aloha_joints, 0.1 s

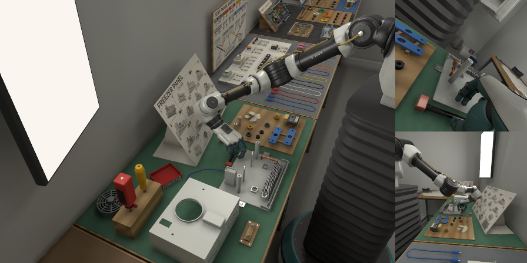R joints 12 48 65 93 -103 -108, 325 -447 16, -1 20 -98, -5 98 20, 30, tips 15 24 124, 24 69 126, 6 69 125, -10 40 66, -22 39 60. Torso joints 448. Base. Camera 1110 88 927, -56 -52 -64, -67 75 -3
[0.213, 0.846, 1.142, 1.622, -1.790, -1.881, 0.31, 0.015, 0.024, 0.124, 0.024, 0.069, 0.126, 0.006, 0.069, 0.125, -0.010, 0.040, 0.066, -0.022, 0.039, 0.060, 0.448, 0.000, 0.000, 0.000]

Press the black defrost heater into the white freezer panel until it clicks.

[0.275, 0.812, 1.092, 1.572, -1.817, -1.889, 0.31, 0.015, 0.025, 0.124, 0.024, 0.069, 0.126, 0.006, 0.070, 0.125, -0.010, 0.040, 0.066, -0.021, 0.039, 0.060, 0.448, 0.000, 0.000, 0.000]
